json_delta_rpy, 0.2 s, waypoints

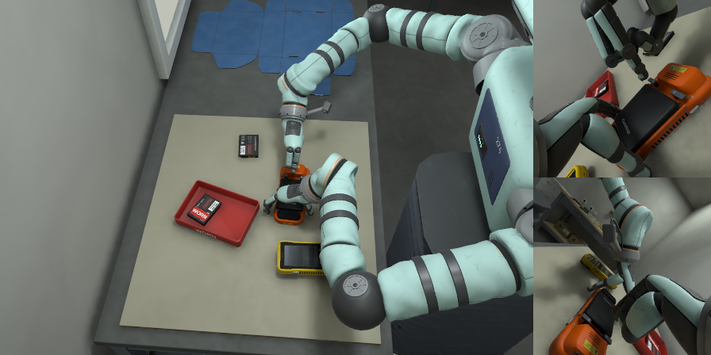R 476 -73 81, 3 40 -92, 7 92 40, 0, tips 18 37 67, 14 40 105, 5 37 62. L 481 6 25, 0 -1 -100, -100 7 0, 81, tips 13 11 103, 18 -89 104, 3 -89 106. Base. Camera 465 593 981, 7 -58 -81, -100 -7 -3

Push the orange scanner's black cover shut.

{"right": {"position": {"x": -0.2, "y": -0.1, "z": 0.0}, "thumb": {"thumb_x": -0.1, "thumb_y": -0.1, "thumb_z": -0.1}, "index": {"index_x": 0.1, "index_y": -0.4, "index_z": -0.1}, "middle": {"middle_x": 0.0, "middle_y": 0.0, "middle_z": -0.1}}, "left": {"position": {"x": -0.7, "y": -0.8, "z": -1.8}, "thumb": {"thumb_x": 0.0, "thumb_y": -0.4, "thumb_z": 0.0}, "index": {"index_x": -0.2, "index_y": -0.2, "index_z": 0.1}, "middle": {"middle_x": -0.1, "middle_y": -0.2, "middle_z": 0.0}}, "base": {"forward": 0.2, "left": -0.1, "turn_left": 0.0}}
